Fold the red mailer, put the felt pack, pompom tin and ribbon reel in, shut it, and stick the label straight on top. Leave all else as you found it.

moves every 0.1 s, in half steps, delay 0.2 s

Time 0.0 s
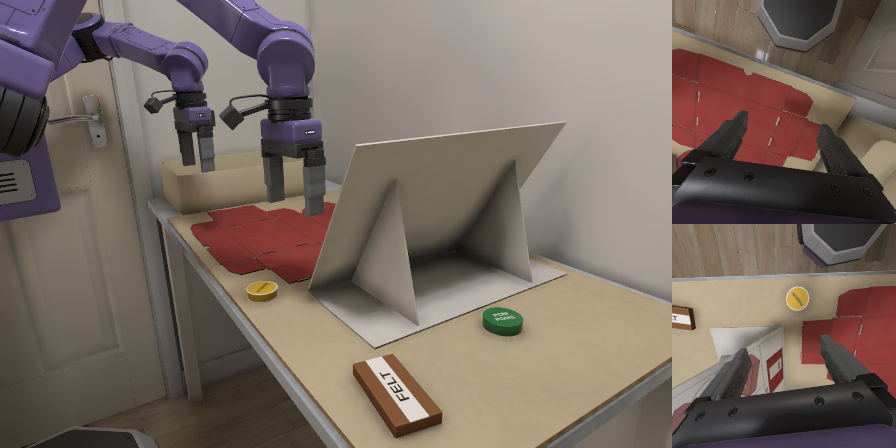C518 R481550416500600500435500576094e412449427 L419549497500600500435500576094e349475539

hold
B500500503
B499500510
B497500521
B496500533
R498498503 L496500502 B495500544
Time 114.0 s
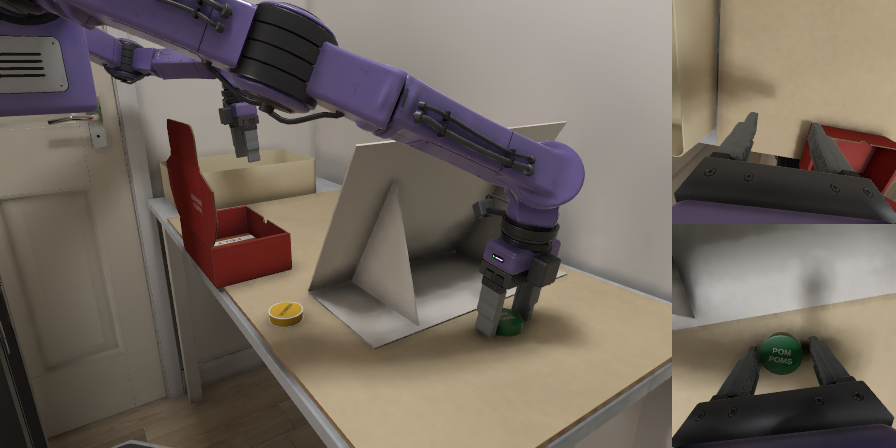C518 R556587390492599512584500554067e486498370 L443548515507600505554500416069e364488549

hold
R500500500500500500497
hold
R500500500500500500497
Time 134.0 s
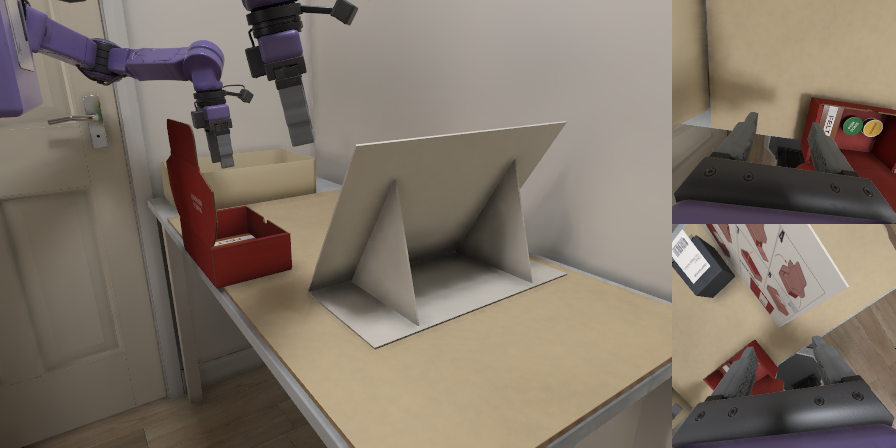C518 R487521404518598510508509401075e456476317 L431548502507600505550500413069e352489539

hold
hold
hold
hold
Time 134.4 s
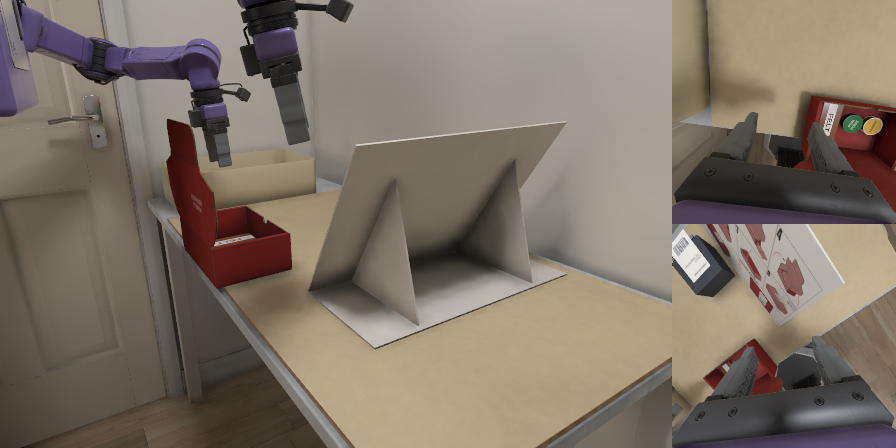C518 R486521404518598510508509401075e456476317 L430548502507600505550500413069e352489539

R481498496482510494491 L489486494508488509494
R465498496464522488478 L480474490516476519486
R446508502452536481500 L470464483525460527500
R431516508450546477487 L462460477531452529492
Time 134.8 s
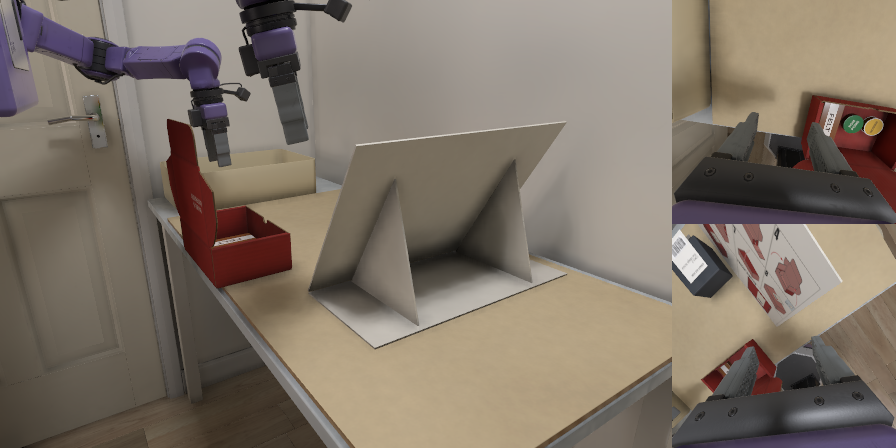C518 R484521403519598506506505400057e457476318 L429547501505600507552503415056e353488539

R418522513461556478500 L455458471533444523500
R408524518478564483494 L450458467534440515492
R403526525503574492500 L448460466528434506500
R401530531526582502500e504556531 L447464465521428496494
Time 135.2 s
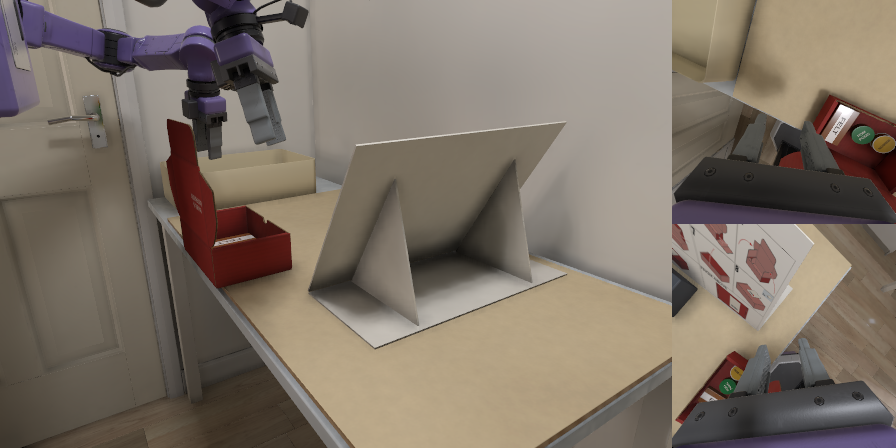C518 R474523405527593476480481404034e465475332 L424541498488597521571524433039e362484537

R401538538549590515500e480594490 L448468466512422487500
R404544540563594525500 L448470463504416478500
R422546536563586530500 L450474460495410471500
R444542528553568530500 L454478455485404466500
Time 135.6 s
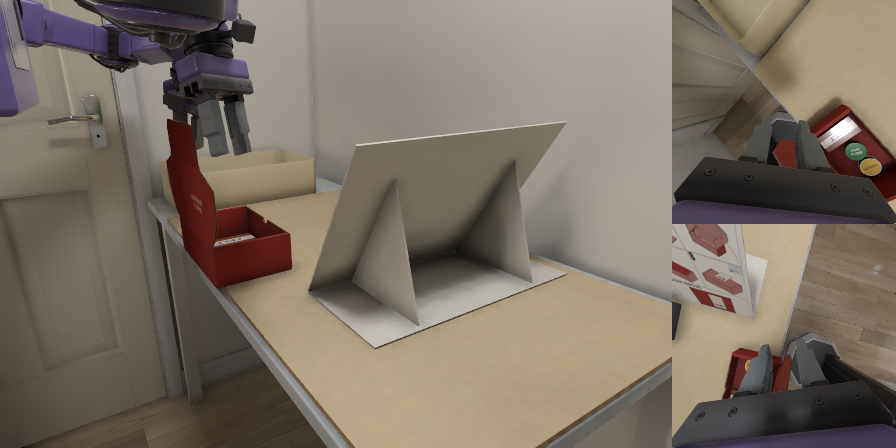C518 R458528410515597480441493420034e468481340 L415535492481595526591527469033e366481536

R470530517534544521500 L468490446476398462500e421588495
L483504440470398460500
L497516448471412465500
L505522464475432473500
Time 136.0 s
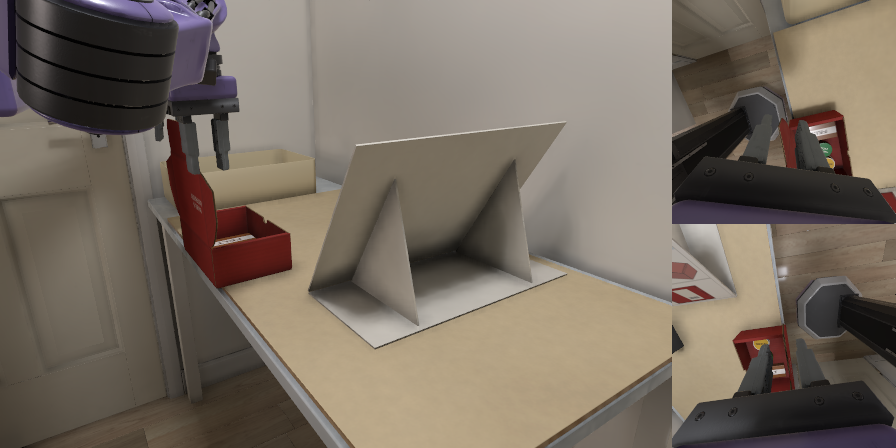C518 R449535414498600505416501445034e459498331 L409532485490599509598508518033e356490537

L506518479484458485500
R500500500
L501506496497492498500
hold
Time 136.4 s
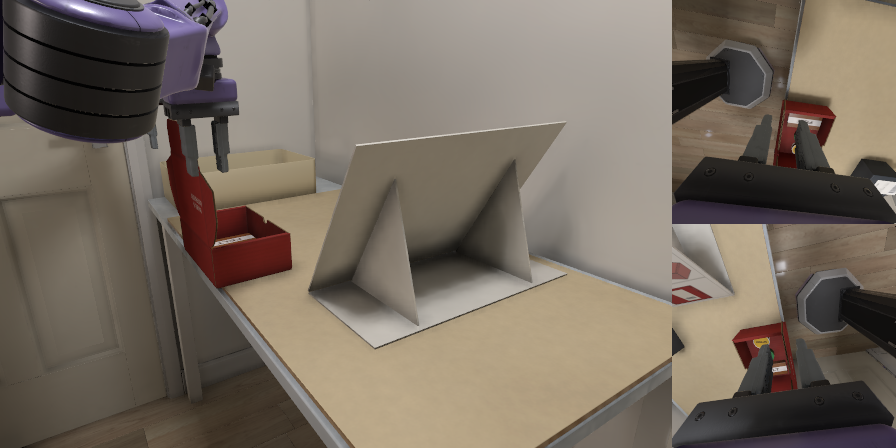C518 R449535415497600506415501447034e457499330 L409535479504600495585500552033e346504534

L500502500
hold
R499512502 L500512500
R499536502 L501536498
R498560503 L502558497
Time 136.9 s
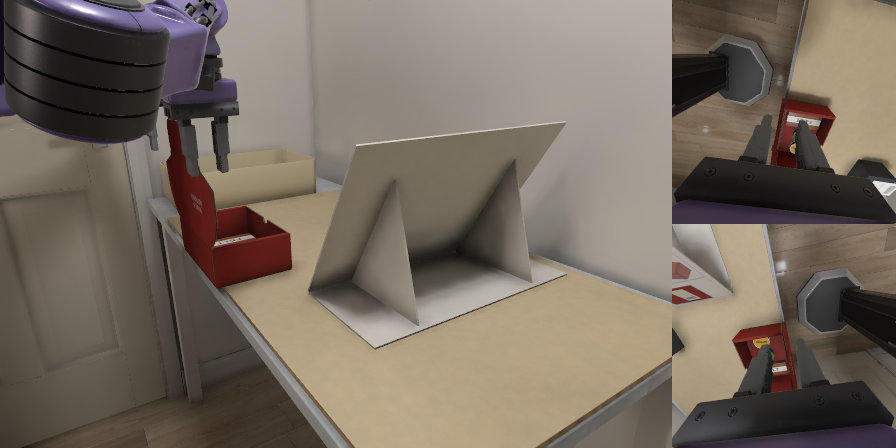C518 R449535415497600506415501447034e457499330 L409535479504600494585500553033e345504533

R496572505 L504572495
R498564503 L502564497
R498542503
R497520500500500500466 L500520500501500498466
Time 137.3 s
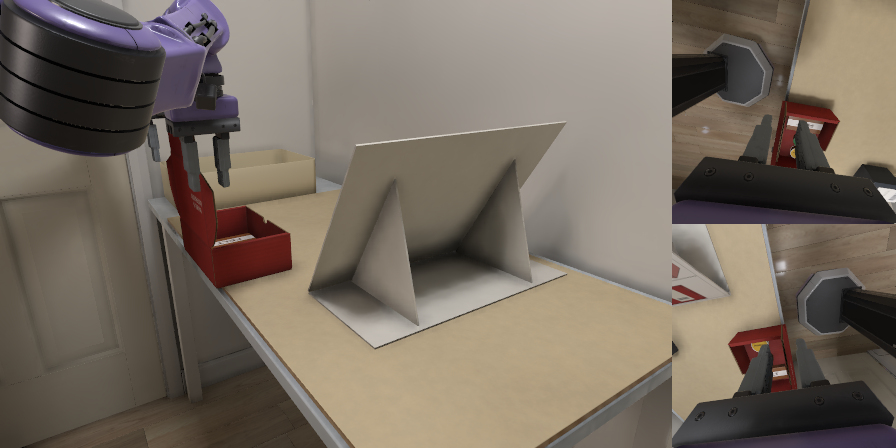C518 R449542415497600506415501447034e456501329 L410542478504600494585500553033e343507532

R500506500
hold
hold
R505500504500488500500 L504500501500512500500
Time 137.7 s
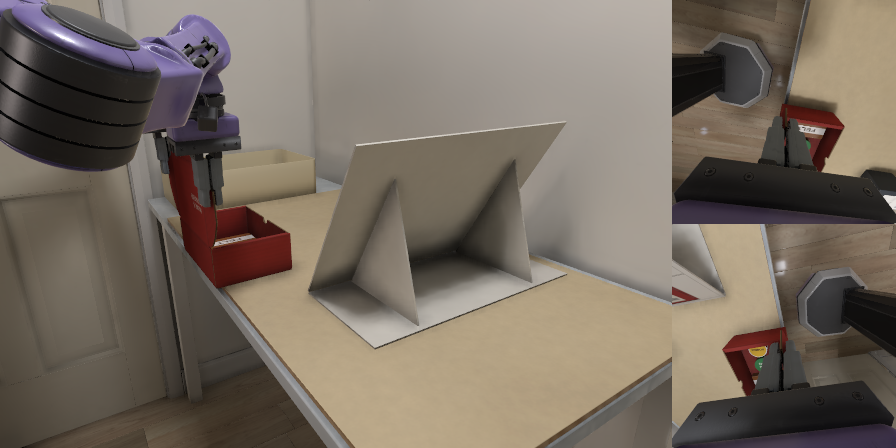C518 R449548416497600506415501447006e455503329 L410548478504600495585499553006e342508531

R511500508500466500500 L514500505500536500500
R518500516500438500500e516492519 L524500508500562500500
R523500525500414500500e524488531 L533500510500588500500
R525500534500398500500e529486542 L541500506499602502500
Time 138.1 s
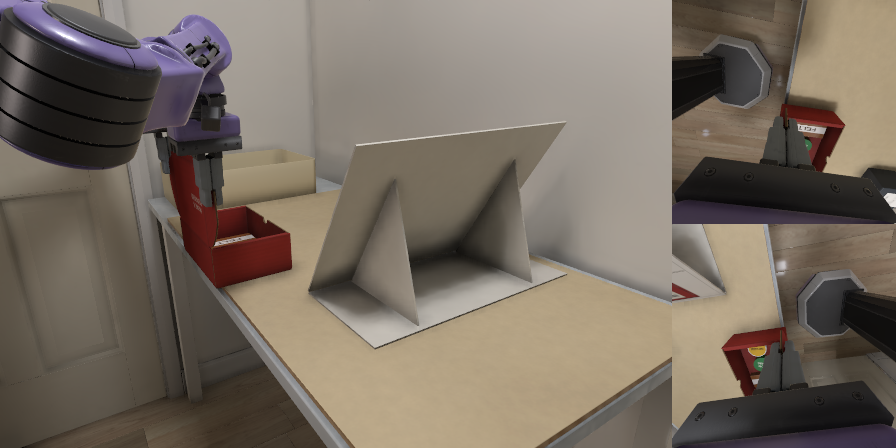C518 R449548416496600506418501442006e455503330 L410548478504600495588499548006e342508531

R523500540499388502500 L546500502499612502500
R518502546499386504500 L551502496498614503500
R513504550498384509500 L552504491494614505500
R509506552496388515500 L552506487488612509500e577480491
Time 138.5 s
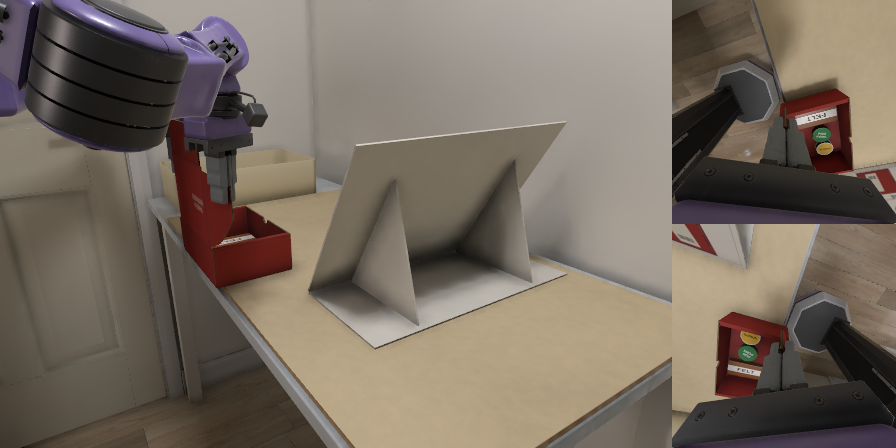C518 R453548420494600503456500410006e459501335 L416548480500600493600500500006e349504533

R509510552496392522500 L551510486482608514500
R509516552494400531500 L551514486474600518500
R511522548493412540500 L548520489466588525500
R516528542488434546500 L544528495463566532500
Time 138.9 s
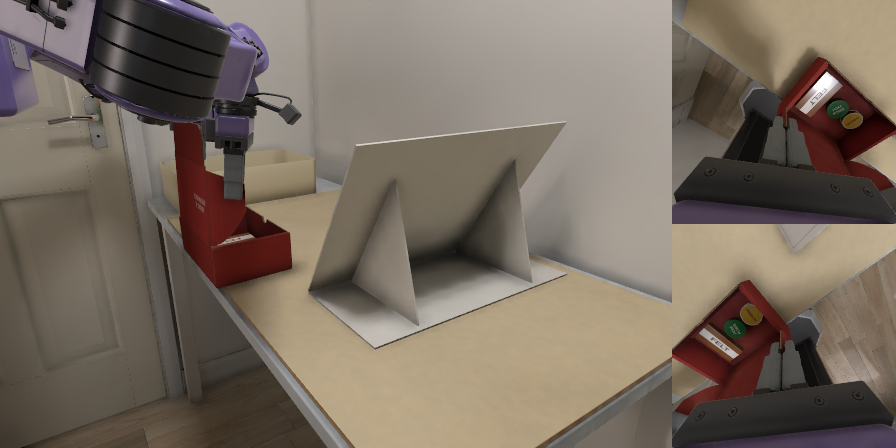C518 R455548428487599495517497401006e465497347 L423548478490599491581503442006e361500532

R520534533481460551500 L539532505463540539500
R523538525476482552500 L534538511465518543500
R523542520473494549500 L529540512467506547500
R521542516472498547500 L524540511469502544500
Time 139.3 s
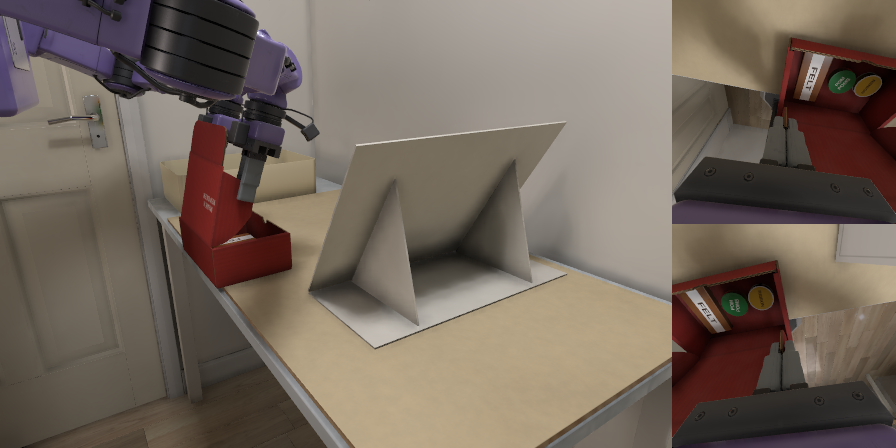C518 R458552434469593480555501416006e468493362 L430552478468593481551500414006e374497527

R516540512474500541500 L518538509474500541500
R511532508480500530500 L514528505481498528500
L508516503490498517500
hold
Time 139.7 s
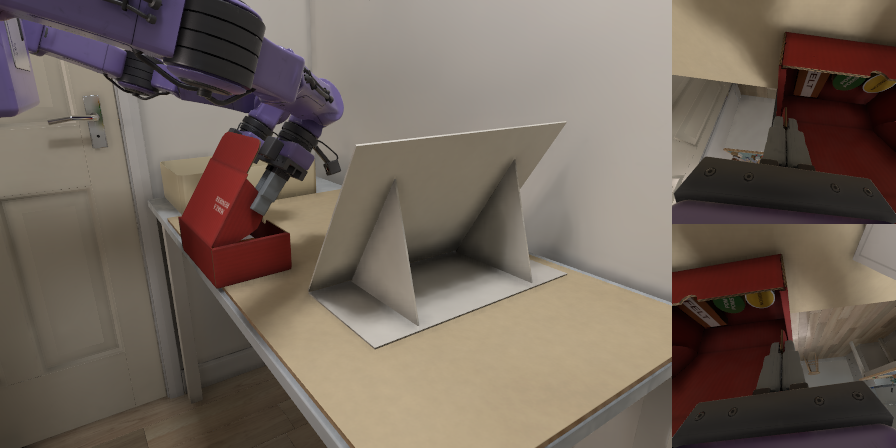C518 R461558437446577466557503418006e466493379 L435558480445577467549497413006e386497519

hold
hold
hold
R500500500
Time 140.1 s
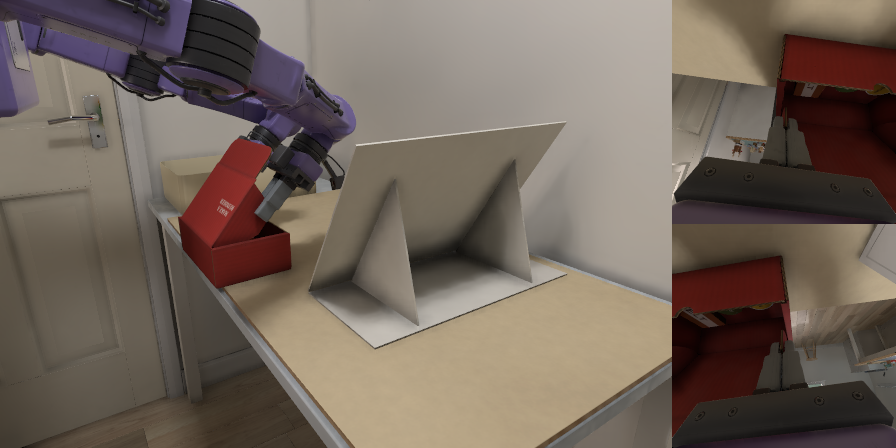C518 R462560438441571462556503418006e464493386 L435560480440571463550497413006e389497515

hold
hold
hold
R500500500500500500514
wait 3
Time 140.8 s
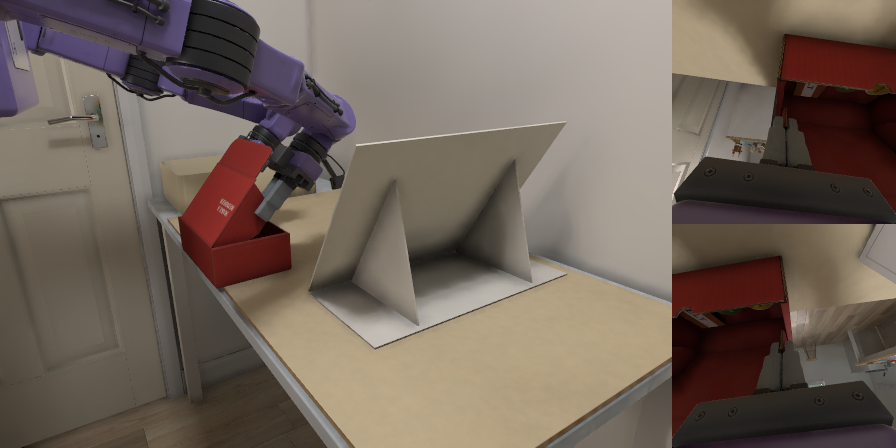C518 R462560438441571462556503417017e464493386 L435560480440571463550497413006e389497515

R502498501
R520478513
R542450527
R560440513500504497500
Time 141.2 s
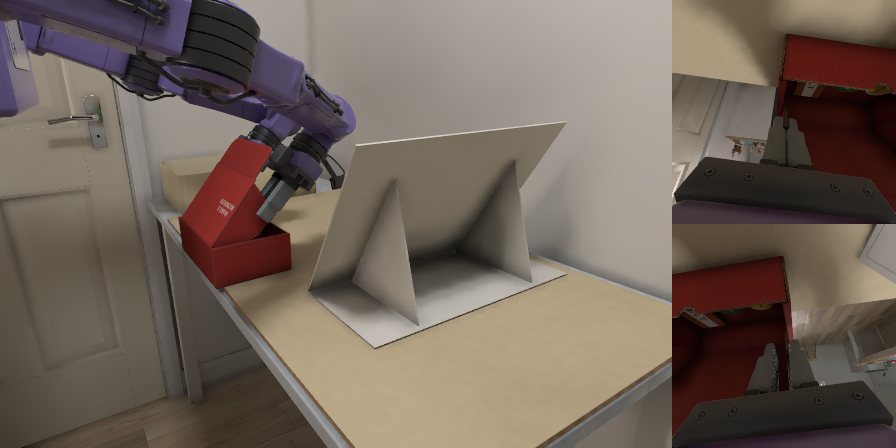C518 R462560438441571462556503417020e464493386 L436560480440571463550497413006e389497515

R565444484499510494500
R553450457496530485500
R537444445493552472506
R512432454491570463500
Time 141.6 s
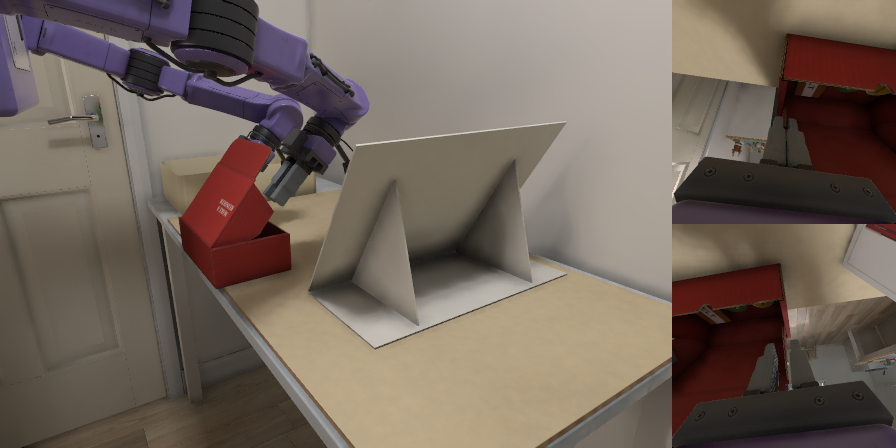C518 R470552440441571463555502417020e464487390 L435560480440571463550497413006e390497515

R491420468490578457512
R472414487489582454500
R460416497489582454510e497516398
R449426511488584456500e492522428
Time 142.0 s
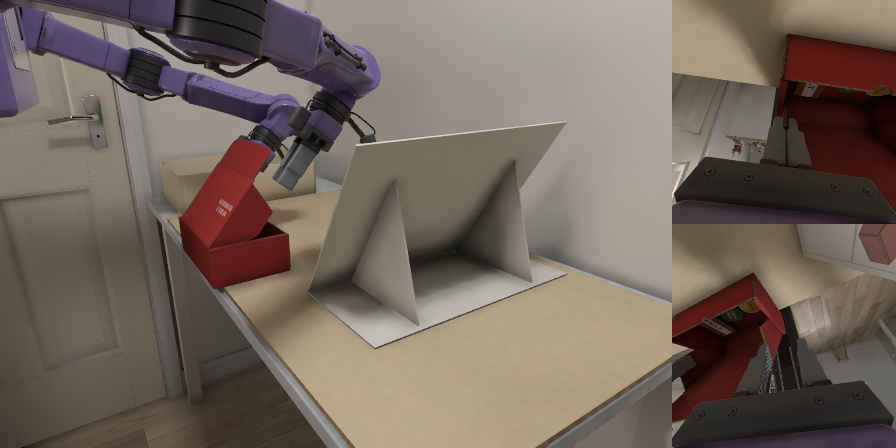C518 R474543432445580478526492404037e470486369 L436560480440571463550497413006e389497515

R439440527488584456511e490528460
R435462543488584456500
R433484559490582457510
R434500568490582457500
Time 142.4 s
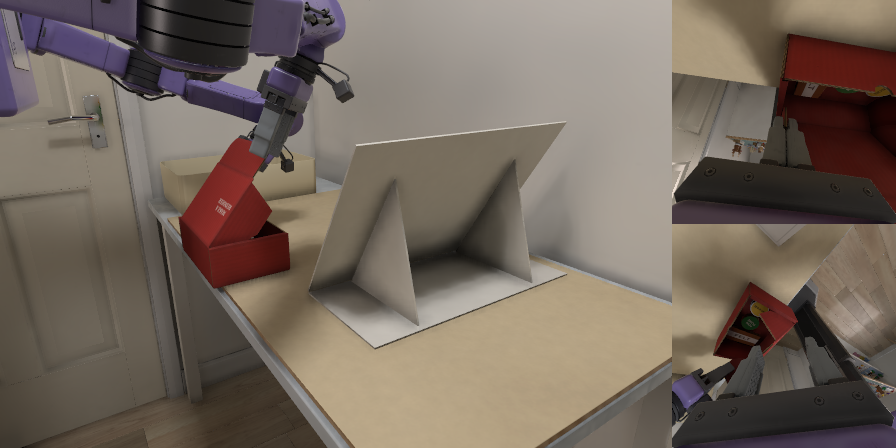C518 R465530434464593496472485405058e469490355 L436560480440571463550497413006e389497515

R437510570490582457500
R434514571492574461500
R435516569493564467500
R449520554495544476500
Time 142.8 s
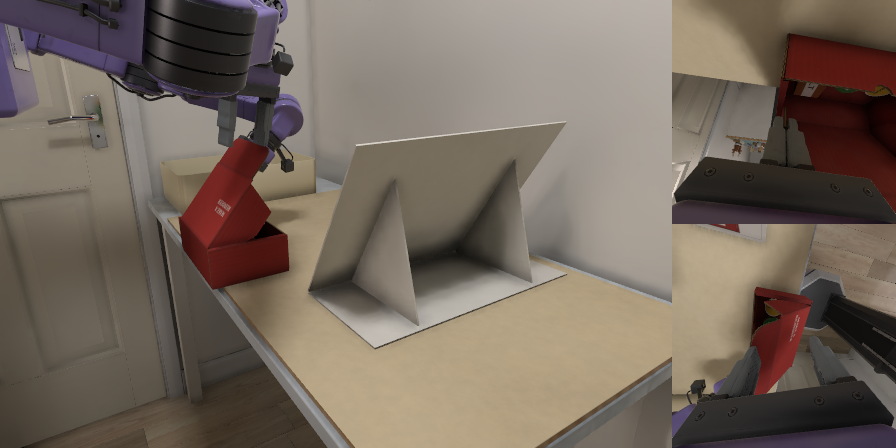C518 R456529443484599501436490424068e468493360 L436560480440571463550497413006e390497515

R469526531498526486503
R487524510499510494500
R497516500
hold
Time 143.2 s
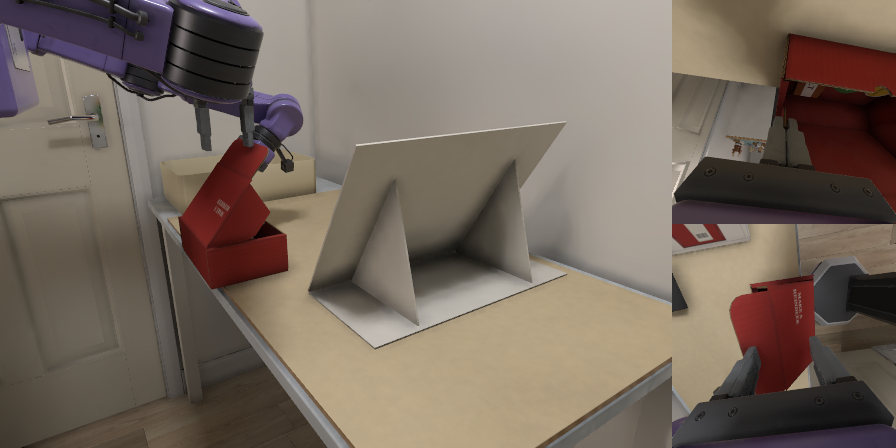C518 R448532452500600500416500446068e467495372 L435560480440571463550497413006e390497515

hold
hold
hold
hold
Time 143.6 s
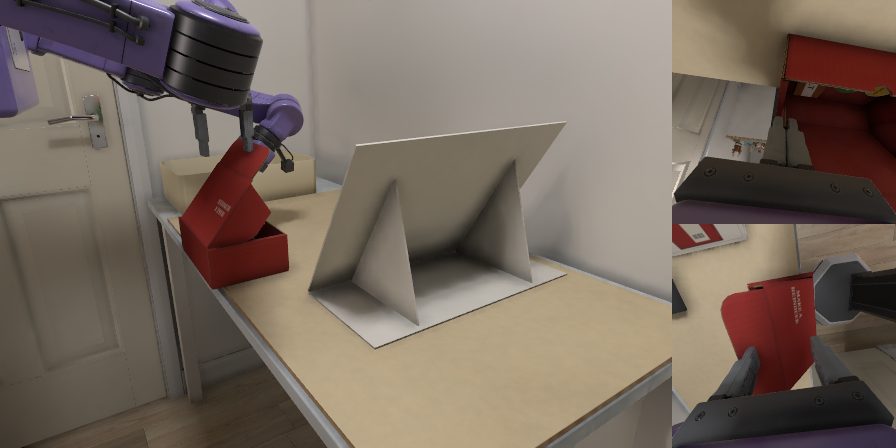C518 R447534452501600500415500447070e466496372 L436560480440571463550497413006e390497515

L500500500498500499510
L500500500498500499508
hold
hold
L506504505502500501500
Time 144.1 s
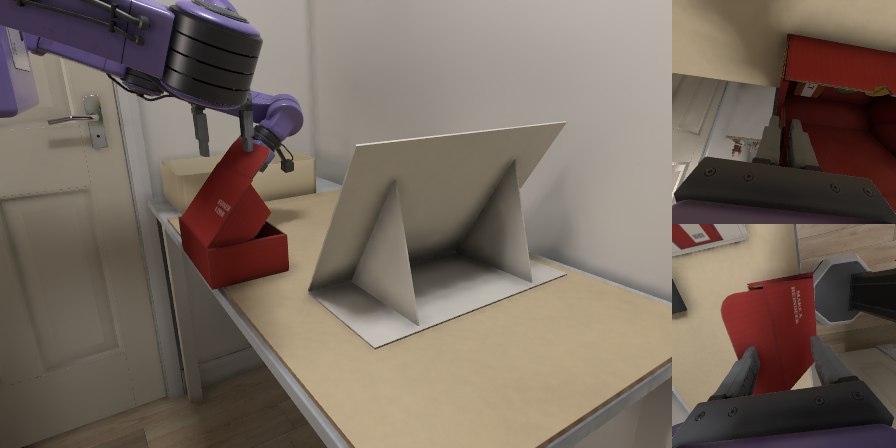C518 R447534452500600500415500447070e466496372 L436560480440571463550496413015e389497515

L524508515505498504500
L541514526506496505500
L551516531
L544518528500486507500
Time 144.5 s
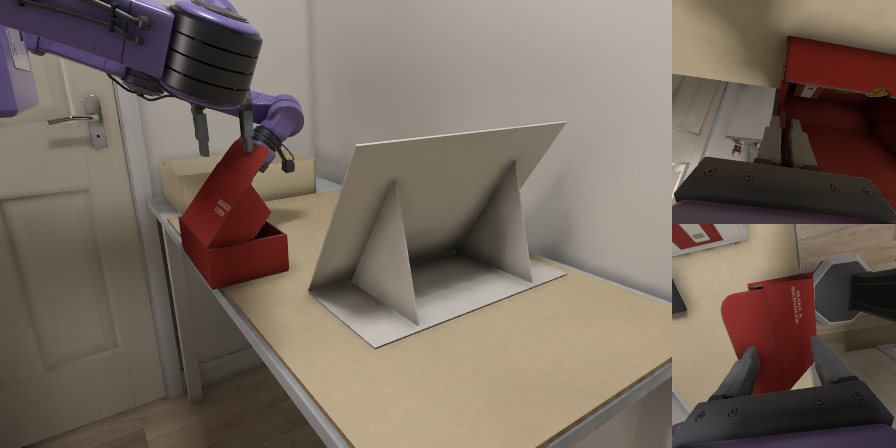C518 R447534452501600500415500447070e466496372 L437561481440571463550498414014e392496512

L521518516487454518500
L499518504476422525500
L486518495469400527500
L485516496470394523500
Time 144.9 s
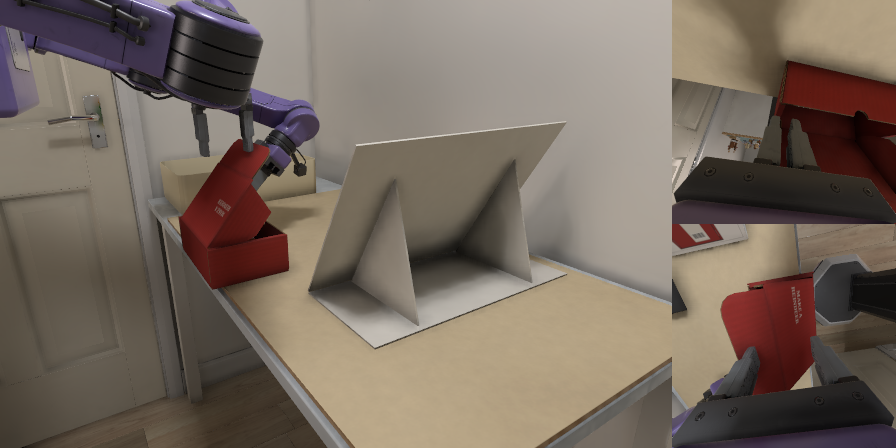C518 R447534452500600500415500447070e466496372 L443563485440568458557500418014e398496503

L490508497474396515500
R502506504 L494504501481412508486
R512520507500502500500 L498504503489440504500
R520532510498504503500 L500506503
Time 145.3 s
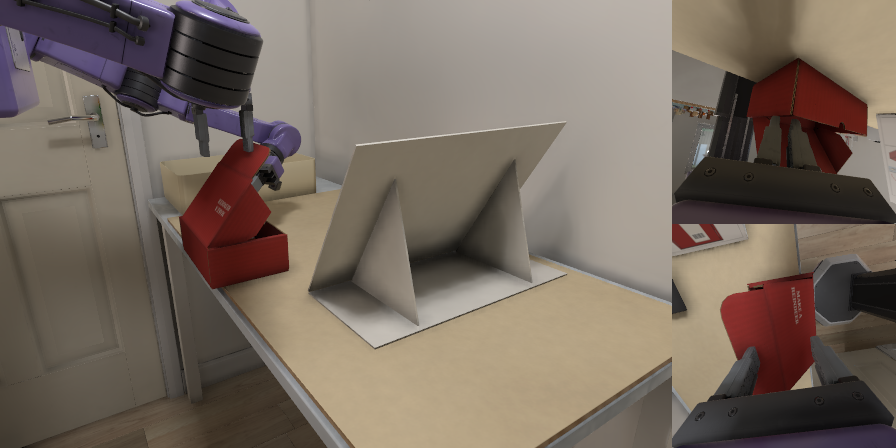C518 R447534452500600500415500447070e466496372 L441566484465551422591500459014e383507514

R526538512493504512500 L502510501
R524540511489502522500
R523540510483502530500
R517544508479502534500
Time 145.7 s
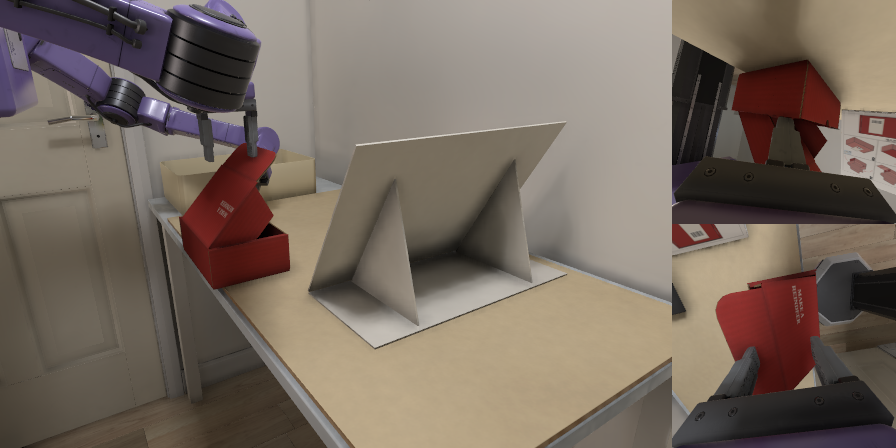C518 R449537453499600499415499448071e466498373 L441566484486547413599500484000e371513519

R515548506475502539500
R510548503474502541500
R501544498477500538500
R495540494483500525500
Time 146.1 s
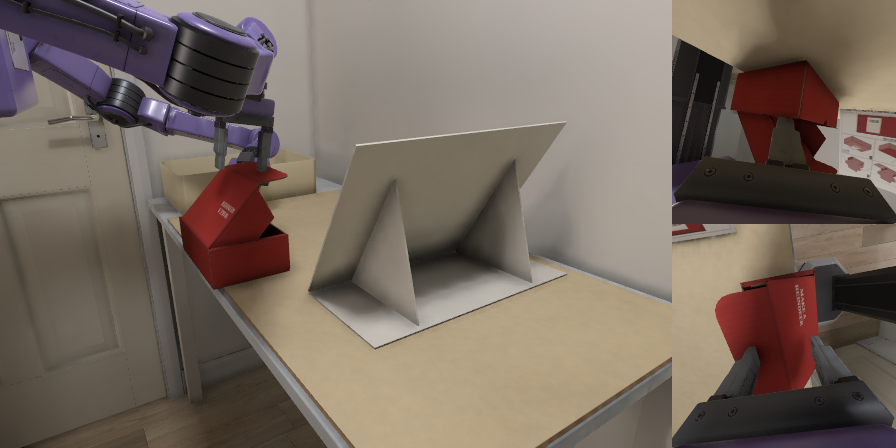C518 R452543455482598490416479449070e464499378 L441566484487546412599500485000e371513519

R487538490496500505500
R486538489509500484500
R487536490517500470500
R489532492519500469479
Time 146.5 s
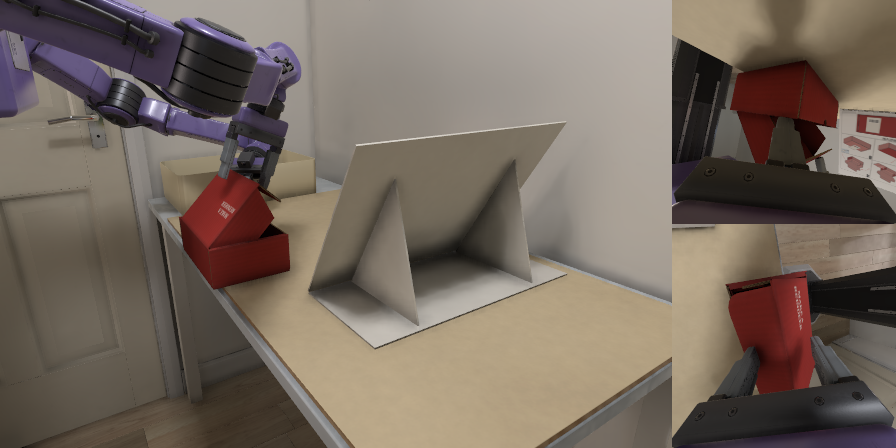C518 R452549455468593480421462452070e463499382 L441566484487546412599500485000e371513519

R492522497
hold
R498508499502500497500
hold
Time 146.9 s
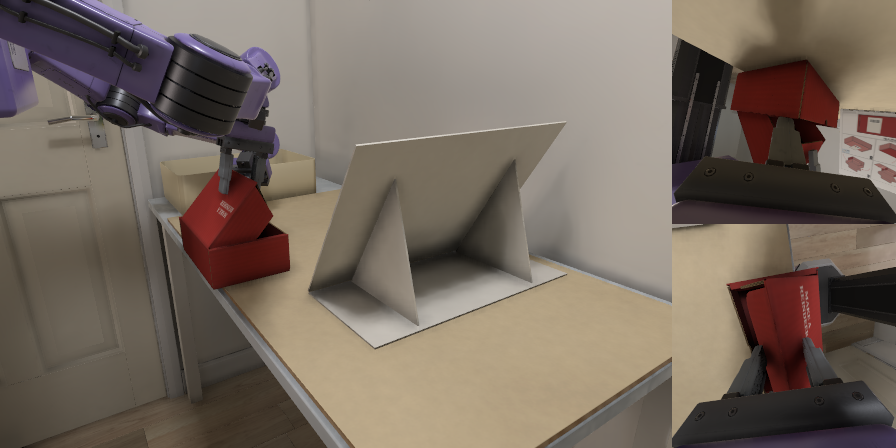C518 R451554454482598489416479450050e462504376 L441566484486546412599500485000e371513519

hold
hold
L504490515
L507472533
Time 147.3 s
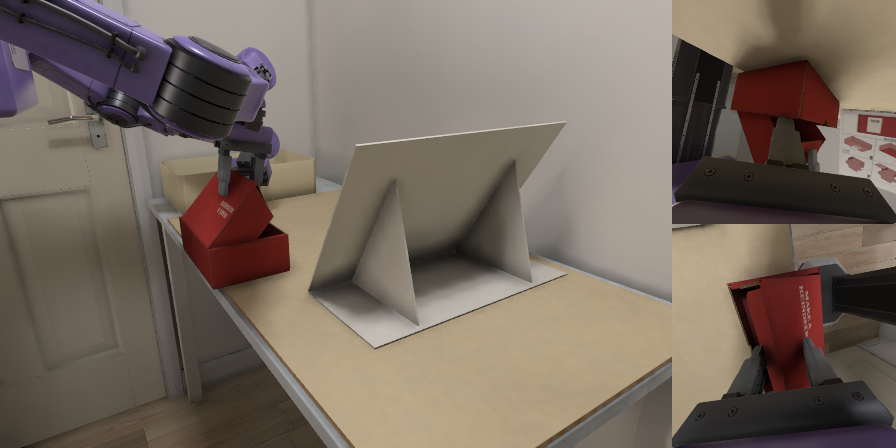C518 R450554453484598490416481449050e462504375 L441566484486546412599500485000e371513519

L511450548
R500506500 L512434557
R503514502494502508500 L510428560
R508524503490502517500 L509430557
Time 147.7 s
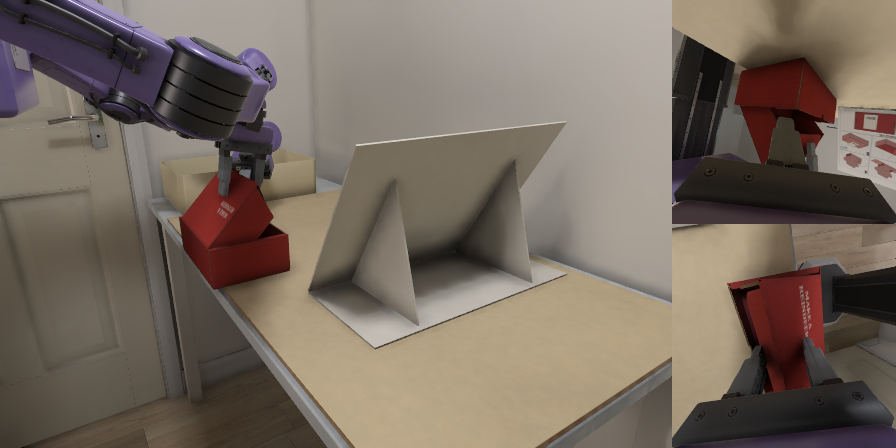C518 R451554454483598490416481449050e462504375 L442561490486547413599500484000e372510521

R511532506485502526500 L507450543
R514536505483500530500
R514536505483500530500 L501490508
R514534505481500528500 L500496500
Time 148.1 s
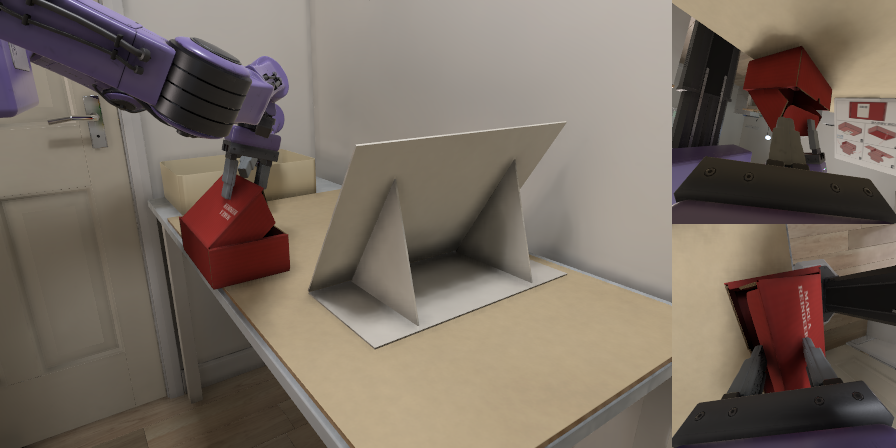C518 R452557454474595485418470451050e461504378 L444552498486547413599500484000e373505524

R514530505485500524500
R517524508491500516510
R530512517506500489500
R543502525521500466500
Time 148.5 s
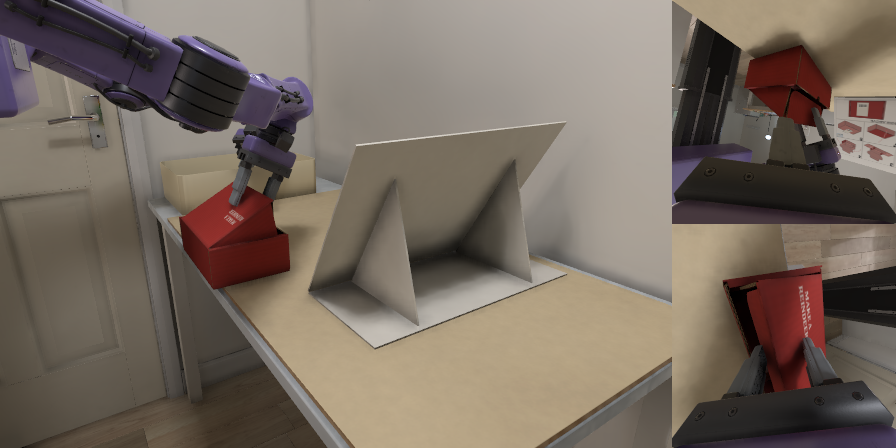C518 R454562455460588476424453455053e459503386 L444551498486547413599500484000e373504524

R545508527527500455497e503518467
R534522521526500459500
R523538512520502467500
R516542509515500474500
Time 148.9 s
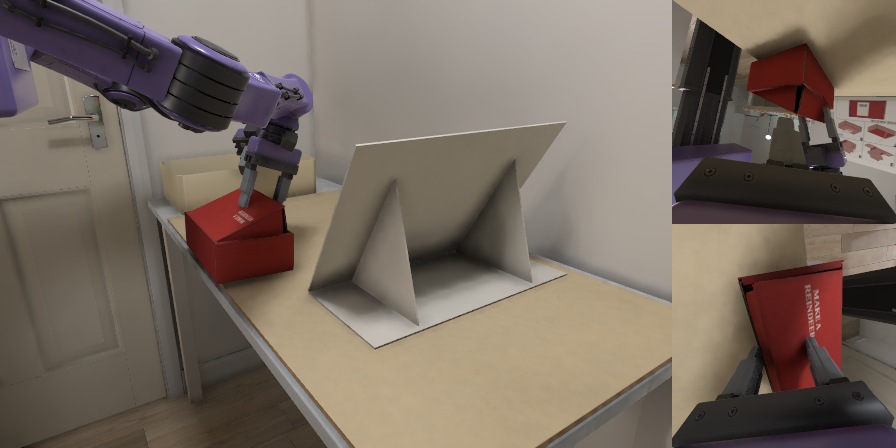C518 R459563459473595484419468451059e459503386 L444551498486547413599500484000e373504524

R509536504512500481500
R505528504507500488500
R502520501
R500516500
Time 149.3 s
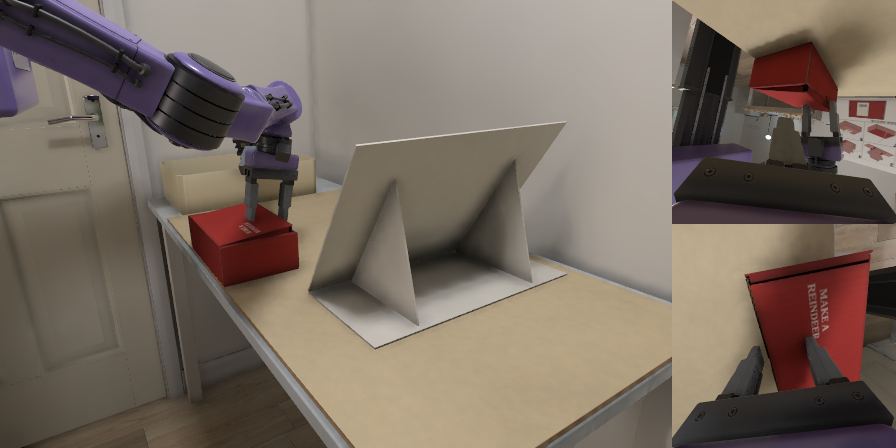C518 R462569460486599492415484449059e458508382 L444551498486547413599500484000e373504524

R500510500501500498500
hold
hold
hold
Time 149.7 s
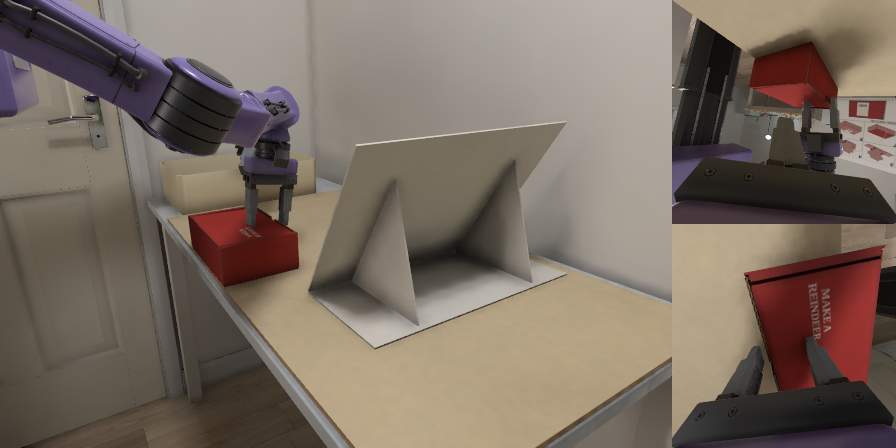C518 R462571460488599493415486450059e457509381 L444551498486547413599500484000e373504524

hold
hold
L502500501
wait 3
R498486499 L485484504507506490500
R498466496501500498500 L470466507516514479500e449494531
R496432485502500497500 L456450512523520472500
R495406466503500492500 L449444511526522469500
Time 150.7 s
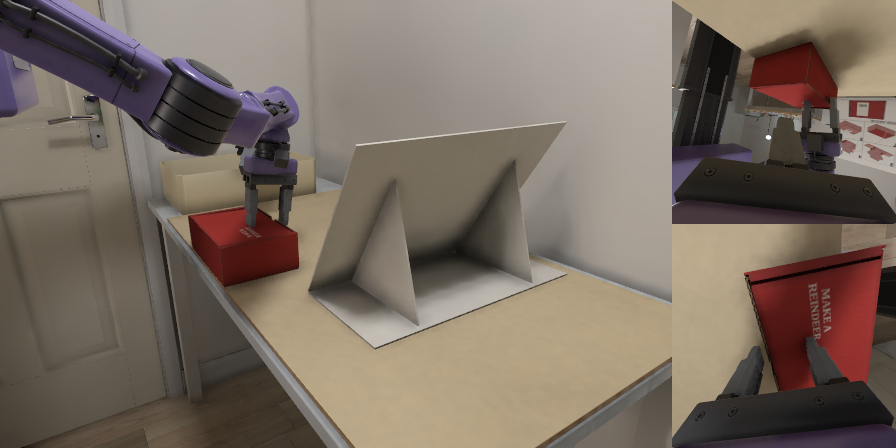C518 R462571460488599493415486449058e458509381 L443550498486549414598498483000e370503526

R493402437504500491500 L449442511526522469500
R493416407506500489500 L450442510526522469500
R491434386506500489500 L453442509526522469500
R490444374506500489500 L456446509525520471500
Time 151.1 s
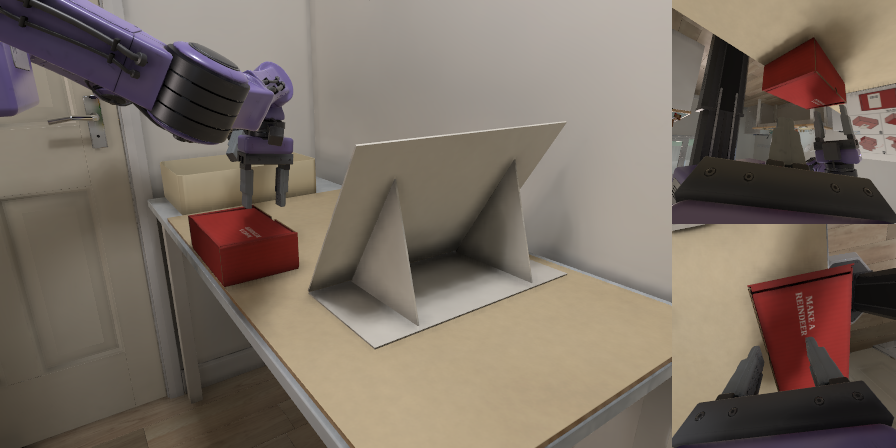C518 R461557454492600495414491449058e463504371 L435542500486563423594485470000e359500533

R486448369504500491500 L465460506517514478500
R486452376504500491500 L479478504510508487500
R489466409
R494482448
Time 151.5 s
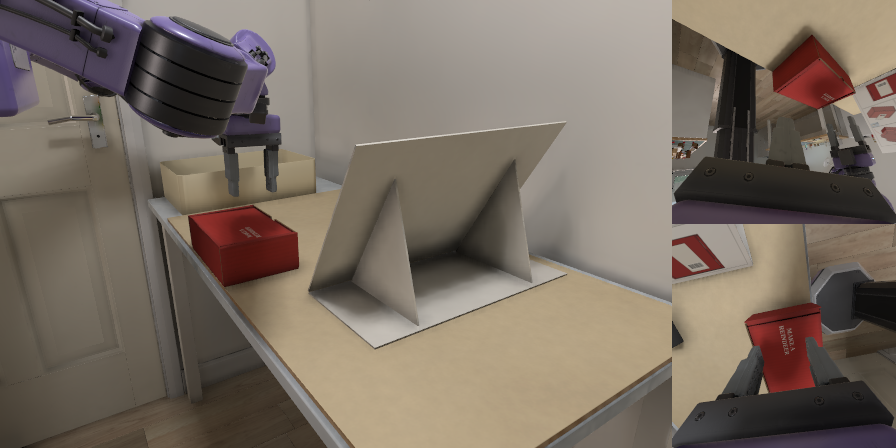C518 R460549438498600499414497449058e464501355 L429534502489573433588476460000e352496536

L502500501
hold
hold
hold
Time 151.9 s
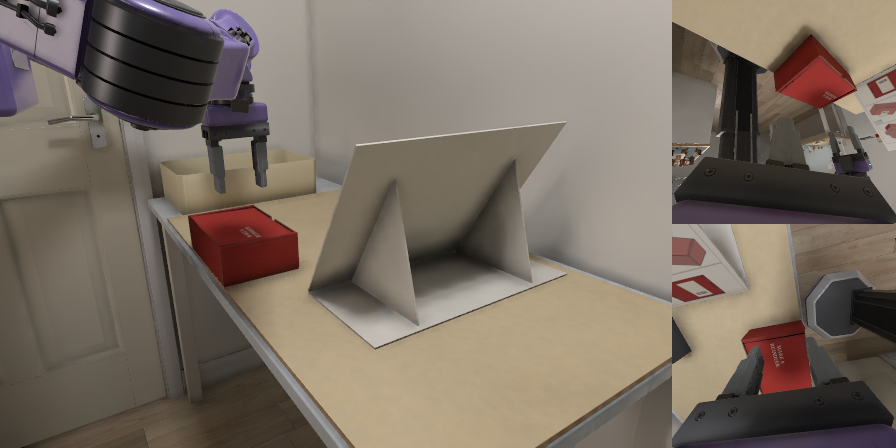C518 R459544426501600500414501449058e463498343 L428533502489574434587475458000e350495537

B501500497
B504500488
B508500475
R503502500 B513500461
